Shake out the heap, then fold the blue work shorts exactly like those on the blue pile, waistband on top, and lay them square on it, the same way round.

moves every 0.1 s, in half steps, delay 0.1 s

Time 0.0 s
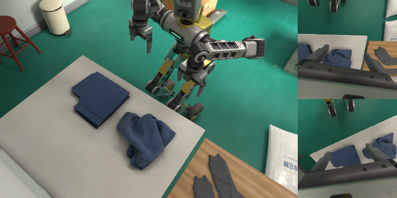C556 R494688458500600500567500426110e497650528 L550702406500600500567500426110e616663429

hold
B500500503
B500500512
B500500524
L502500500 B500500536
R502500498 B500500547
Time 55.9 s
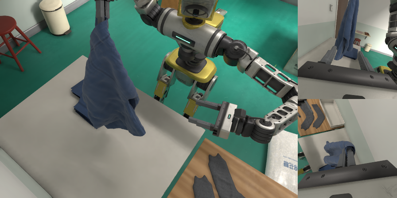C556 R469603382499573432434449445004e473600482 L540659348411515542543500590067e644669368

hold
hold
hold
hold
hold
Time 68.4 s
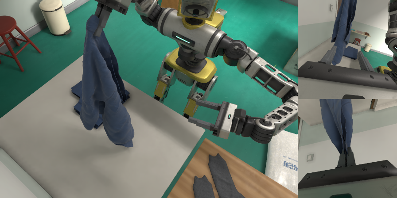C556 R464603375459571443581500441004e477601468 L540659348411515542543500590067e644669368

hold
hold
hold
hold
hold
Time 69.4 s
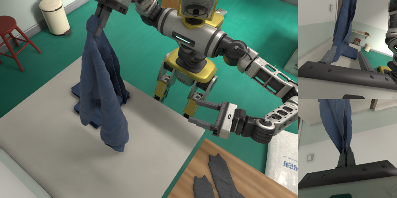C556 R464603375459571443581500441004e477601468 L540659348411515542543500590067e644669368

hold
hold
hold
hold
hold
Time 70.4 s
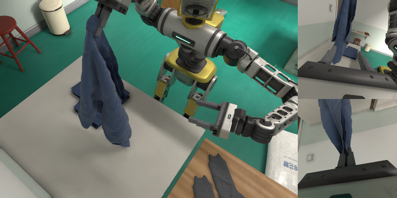C556 R464603375459571443581500441004e477601468 L540659348411515542543500590067e644669368

hold
hold
hold
hold
hold
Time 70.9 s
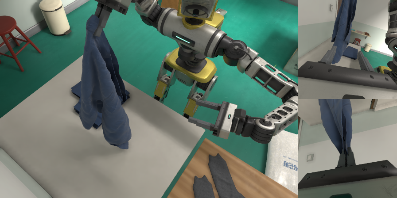C556 R464603375459571443581500441004e477601468 L540659348411515542543500590067e644669368

hold
hold
hold
hold
hold
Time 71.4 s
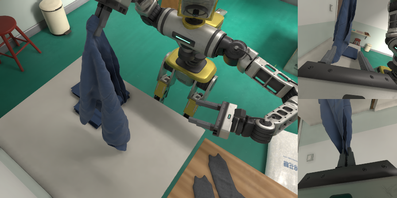C556 R464603375459571443581500441004e477601468 L540659348411515542543500590067e644669368

hold
hold
hold
hold
hold
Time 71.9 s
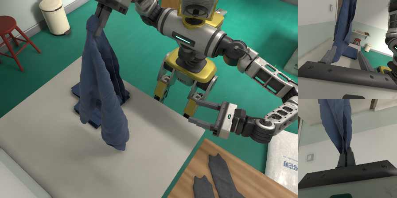C556 R464603375459571443581500441004e477601468 L540659348411515542543500590067e644669368

hold
hold
hold
hold
hold
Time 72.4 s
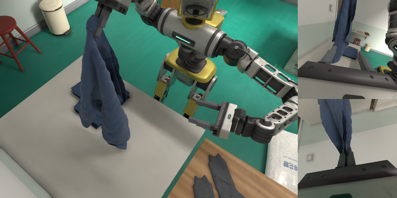C556 R464603375459571443581500441004e477601468 L540659348411515542543500590067e644669368

hold
hold
hold
hold
hold
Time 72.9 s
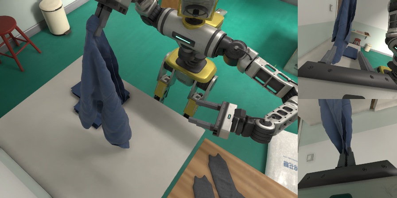C556 R464603375459571443581500441004e477601468 L540659348411515542543500590067e644669368

hold
hold
hold
hold
hold
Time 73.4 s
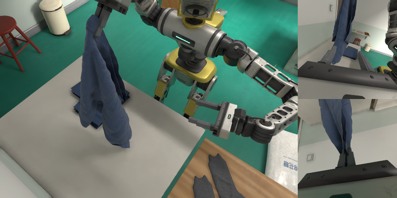C556 R464603375459571443581500441004e477601468 L540659348411515542543500590067e644669368

hold
hold
hold
hold
hold
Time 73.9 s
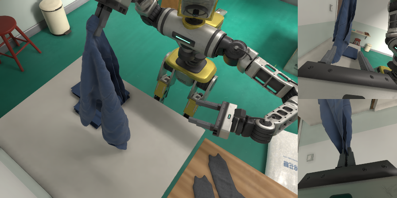C556 R464603375459571443581500441004e477601468 L540659348411515542543500590067e644669368

hold
hold
hold
hold
hold
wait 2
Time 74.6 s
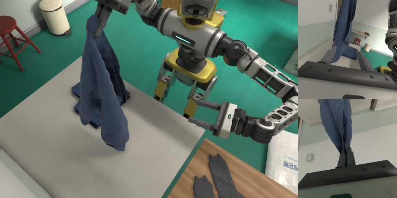C556 R464603375459571443581500441004e477601468 L540659348411515542543500590067e644669368

hold
hold
hold
hold
hold
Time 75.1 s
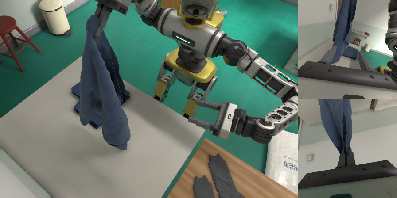C556 R464603375459571443581500441004e477601468 L540659348411515542543500590067e644669368

hold
hold
hold
hold
hold
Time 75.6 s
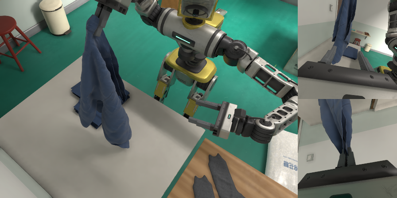C556 R464603375459571443581500441004e477601468 L540659348411515542543500590067e644669368

hold
hold
hold
hold
L484506507500500500497
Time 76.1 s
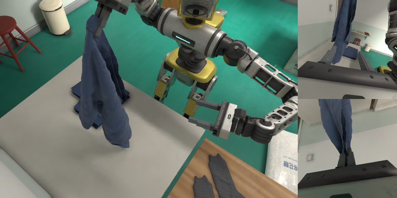C556 R464603375459571443581500441004e477601468 L540659348411515542543500590067e644669368

L465512516500502500494
L444520522498504498500
L430526530498504498497e460516471
L426528531498504498500e456516471
L426528531498504496497e452514471
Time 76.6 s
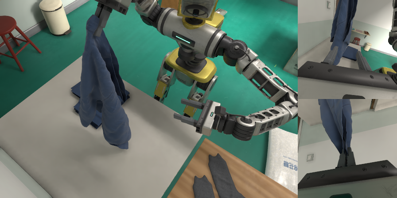C556 R464603375459571443581500441004e477601468 L526664354412516545545500589058e638673363

L426528533498504498500
L424526533498504498497
L424528531498504498500
L426528531498502498496
L426528531498502498500
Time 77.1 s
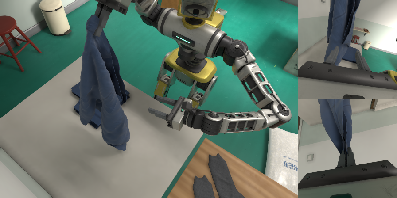C556 R464603375459571443581500441004e477601468 L505672363414519548549500587048e622677355

L428526529498504498500
L442522524
L459516517500502498500
L481508509
L496502504
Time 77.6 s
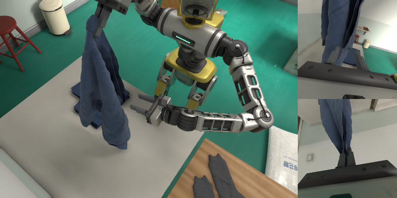C556 R464603375459571443581500441004e477601468 L489678370416521550552500586048e606680352

hold
hold
hold
hold
hold
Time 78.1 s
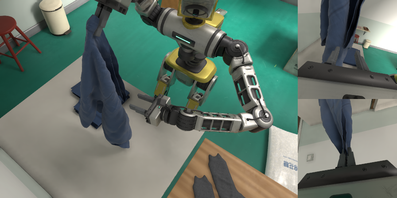C556 R464603375459571443581500441004e477601468 L489678370416521550551500586048e606681352

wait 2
L498500500
L492502503500502500500
L485506509500504500500
L477508515500506500500
L471510518500508500500
L469510520498508500500
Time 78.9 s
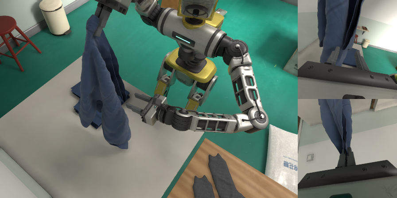C556 R464603375459571443581500441004e477601468 L485679372418521553554500584048e602681352

L469510520498508500500
L471508522500508500500
L471510522
L470510524500502500500
L472506524e476494500
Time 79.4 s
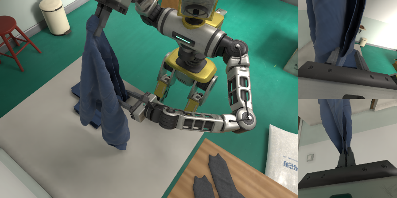C556 R464603375459571443581500441004e477601468 L477682378422522558560500580048e591683352

L479504519
L485504513
L492502507
hold
hold
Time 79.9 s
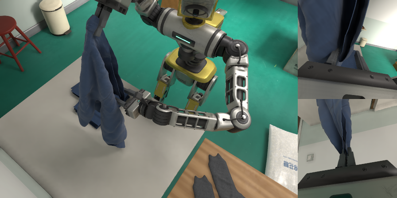C556 R464603375459571443581500441004e477601468 L472683382422522558560500580048e586683352

hold
hold
hold
hold
hold
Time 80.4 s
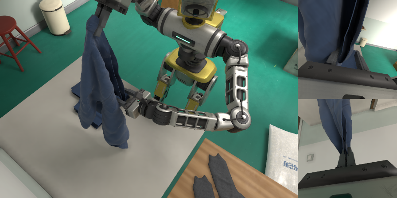C556 R464603375459571443581500441004e477601468 L472683382422522558560500580048e586683352

hold
hold
hold
hold
hold
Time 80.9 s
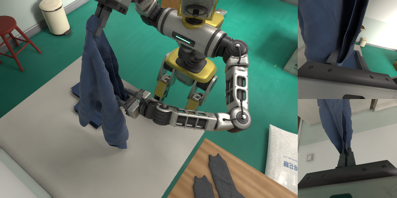C556 R464603375459571443581500441004e477601468 L472683382422522558560500580048e586683352

hold
hold
hold
hold
hold
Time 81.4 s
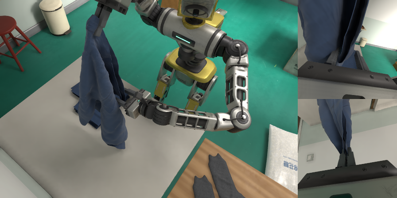C556 R464603375459571443581500441004e477601468 L472683382422522558560500580048e586683352

hold
hold
hold
hold
hold
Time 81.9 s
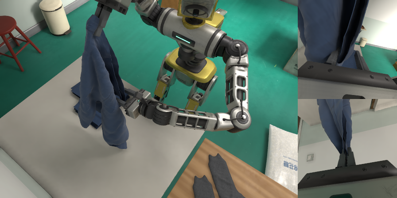C556 R464603375459571443581500441004e477601468 L472683382422522558560500580048e586683352

hold
hold
hold
hold
hold
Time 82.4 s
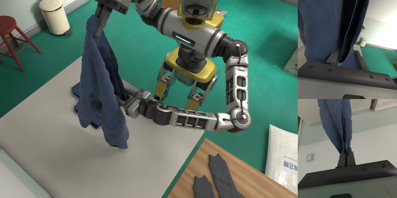C556 R464603375459571443581500441004e477601468 L472683382422522558560500580048e586683352

hold
hold
hold
hold
hold
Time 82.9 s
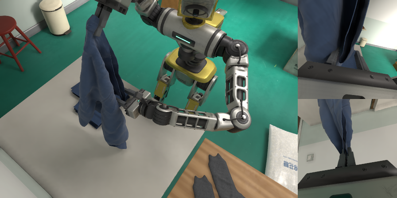C556 R464603375459571443581500441004e477601468 L472683382422522558560500580048e586683352

hold
hold
hold
hold
hold
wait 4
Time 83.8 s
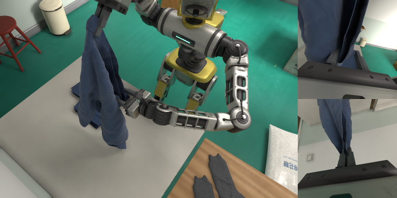C556 R464603375459571443581500441004e477601468 L472683382422522558560500580048e586683352

hold
hold
hold
hold
hold
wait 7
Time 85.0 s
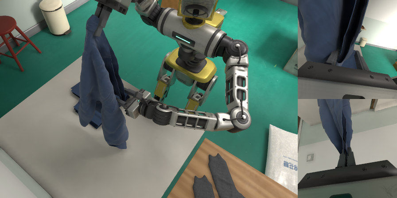C556 R464603375459571443581500441004e477601468 L472683382422522558560500580048e586683352

hold
hold
hold
L500500500500500500483
hold
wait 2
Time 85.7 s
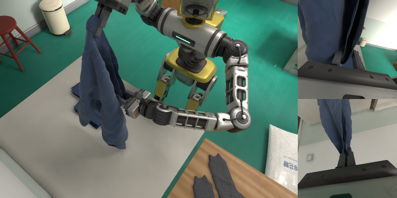C556 R464603375459571443581500441004e477601468 L472683382422522558560500580031e586683352

L500500500500500500485
hold
L500500500500500500484
hold
hold
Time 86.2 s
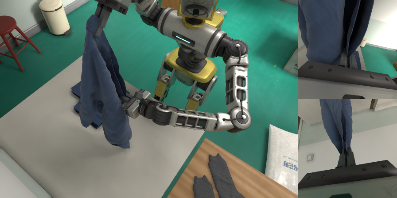C556 R464603375459571443581500441004e477601468 L472683382422522558560500580003e586683352

hold
hold
hold
hold
hold
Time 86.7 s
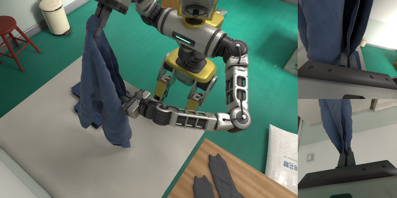C556 R464603375459571443581500441004e477601468 L472683382422522558560500580003e586683352

hold
hold
hold
hold
hold
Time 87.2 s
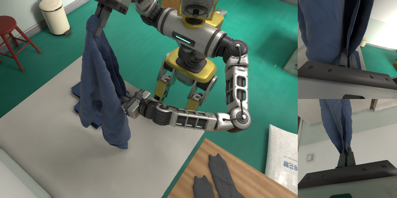C556 R464603375459571443581500441004e477601468 L472683382422522558560500580003e586683352

hold
hold
hold
hold
hold
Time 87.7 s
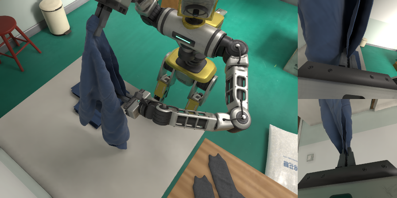C556 R464603375459571443581500441004e477601468 L472683382422522558560500580003e586683352

hold
hold
hold
R498500502496504498500 L512496493498496498500
R498502506495510492500 L527492484494492494500
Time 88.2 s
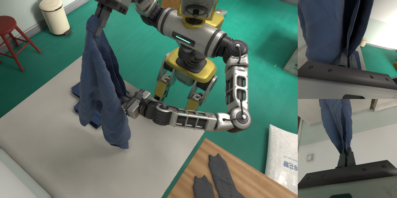C556 R464603375459571443580499440004e477601468 L472683382422522558560500580003e586683352

R495502510493516488500 L542484475491490489500
R493504510491520485500 L552480469489488487500
R491506509489522483500 L554478465489486487500
R493506510489522481500 L550474465489486487500
R493506510489520481500e499498512 L548474467487486487500
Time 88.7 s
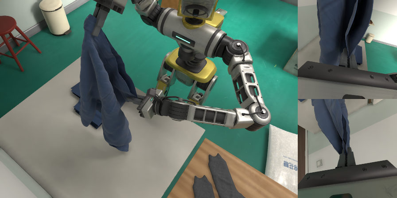C556 R462605377459572444568483428004e476601470 L485678374418535546550502587003e599673350

R491506511489522481500 L546472467487486487500
R491506511489522481500 L542470467489484485500
R493506510489522483500 L538468468487486485500
R491508509489522483500 L534466468483488487500
R491508511489520481500 L532466466479490489500
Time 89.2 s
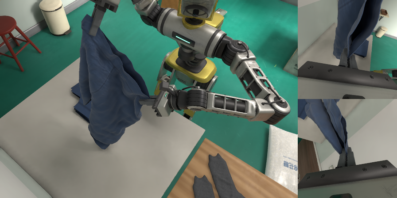C556 R460607380460573445547465419004e475600473 L497670365419551530539508592003e611661351

R491510511489520481500 L532462466477492488500
R491510511489522481500 L530458468475494488500e509458509
R493510510489522481500e481508509 L530454468473494488500
R491510509489520481500 L530452468473494488500
R489512509491520481500 L526452470473494488500
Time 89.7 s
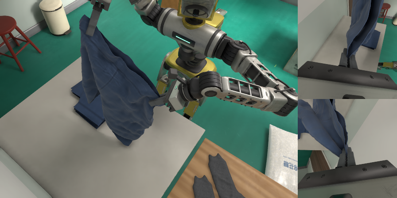C556 R457610383463575445522450416004e471601477 L506658356424564510534526591003e614651353

R491510511489522481500 L524450471473494488500
R493510512489522483500 L522448475475494488500
R491510509489520483500 L520448477475494488500
R492512507491520481500e483508509 L515448479473494486500
R492510507491520481500e480512507 L513450481473496484500
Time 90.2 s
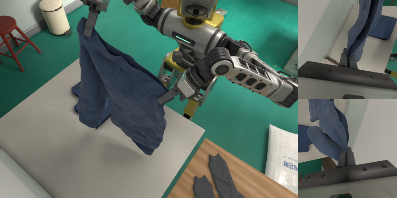C556 R455613386465576445496440420004e468602480 L512644348432573489533544584003e612641356

R493510508491520483500e484510507 L511450485475498484500
R493510508491520485500e489506511 L511448485475498484500
R494510506491520485500e493504512 L511446483475498484500
R494510506489518483500e493504512 L509448485475498484500
R494510506489518483500 L505446486475496484500
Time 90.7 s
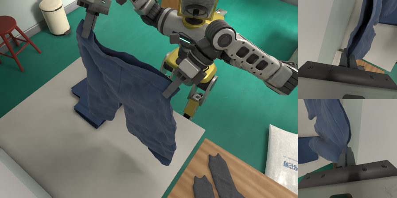C556 R453616387467576445472436429004e464605482 L515630343444577469539557572003e606630359

R494510506491518483500 L505446488475496484500
R494508504493516488500 L503456490479498487500
R496504502495512492500 L503468492485500491500
R498502502498506496500 L500482496492500495500
R500500502
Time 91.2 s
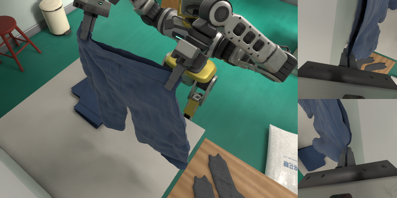C556 R451619388468576444454436438004e462606485 L515619341455576454546564562003e598620365

R500500500500500500500
hold
hold
hold
hold
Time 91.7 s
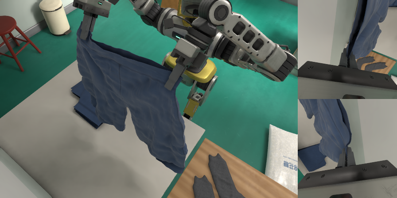C556 R452619388469576444454436438004e462606485 L515619341455576454546564561003e598620365

hold
hold
hold
hold
hold
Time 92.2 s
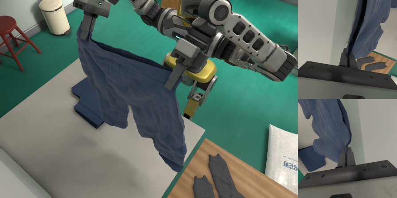C556 R451619388469576444454436438004e462606485 L515619341455576454546564562003e598620365

hold
hold
hold
hold
hold
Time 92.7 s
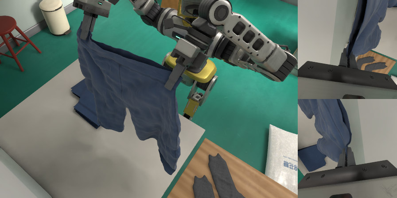C556 R452619388469576444454436438004e462606485 L515619341455576454546564562003e598620365

hold
hold
hold
hold
hold
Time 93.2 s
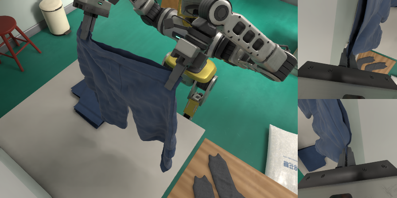C556 R452619388469576444454436438004e462606485 L515619341455576454546564562003e598620365

hold
hold
hold
hold
hold
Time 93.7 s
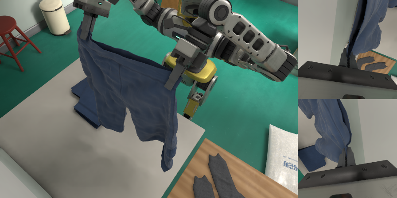C556 R452619388469576444454436438004e462606485 L515619341455576454546564562003e598620365

hold
hold
hold
hold
hold
